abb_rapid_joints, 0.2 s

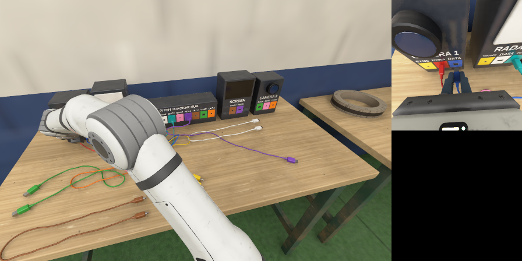R joints -44 38 77 -47 38 73, 667 444 60, 69 4 -72, 5 -100 -1, 15. Torso joints 335. Base. Head -12 38. Camera 8 133 530, 77 -16 -61, -20 -98 0
MoveAbsJ [-43.9,38.2,77.3,-47.1,38.2,72.6], vmax, fine, tool0;
g_MoveTo 14.7;
Set_torso [335.0];
Set_base [0.0,0.0,0.0];
Set_head [-11.6,37.7];

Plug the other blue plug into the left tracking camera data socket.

MoveAbsJ [-43.7,39.0,75.5,-45.3,39.2,70.3], vmax, fine, tool0;
g_MoveTo 0.0;
Set_base [-0.1,0.0,0.0];
Set_head [-11.5,37.8];
